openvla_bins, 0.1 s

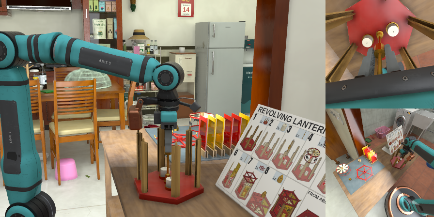R 17 121 1102, -1 98 21, 1 21 -98, 21. Camera 491, 1 -98 -21

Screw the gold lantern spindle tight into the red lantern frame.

128 128 128 128 128 128 0
